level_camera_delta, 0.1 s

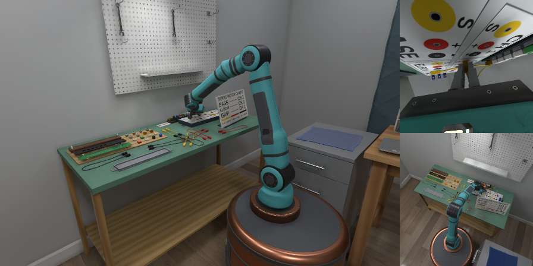R -15 452 1677, 23 60 77, -96 0 28, 10. Base. Camera 1252, -1 34 94, 100 2 0

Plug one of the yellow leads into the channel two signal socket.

R500500500499500500490 B500500500
